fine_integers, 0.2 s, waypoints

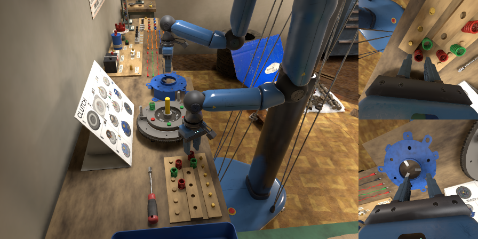R 409 -298 165, 0 0 -100, 14 99 0, 42. L 352 201 65, 0 0 -100, 89 45 0, 34. Base. Camera 476 855 742, -9 -78 -63, -99 10 1
40934,-29831,16546,-2245,-31331,-9,4179,35246,20103,6503,-16408,-26766,23,3374,0,0,0

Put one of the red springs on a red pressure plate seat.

40902,-29832,16556,-2246,-31333,-10,4179,35257,20101,5778,-16400,-26761,23,3374,2,-6,-2
